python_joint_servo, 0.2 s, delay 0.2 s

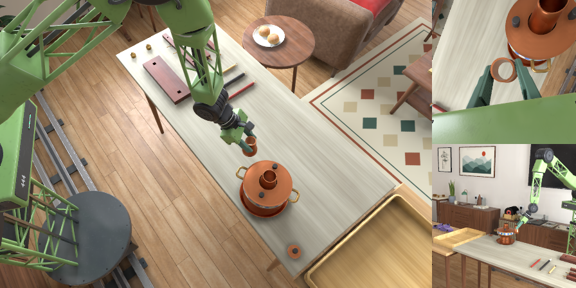R joints -5 57 118 -141 32 -5, 871 -15 177, 51 -29 -81, -50 -86 0, 42. Torso joints 866. Camera 676 -482 1109, 7 47 -88, 98 -21 -3
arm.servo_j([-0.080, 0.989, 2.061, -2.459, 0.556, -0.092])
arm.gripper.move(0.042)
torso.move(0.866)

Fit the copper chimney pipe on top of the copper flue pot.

arm.servo_j([-0.005, 0.874, 2.045, -2.303, 0.460, -0.275])
arm.gripper.move(0.033)
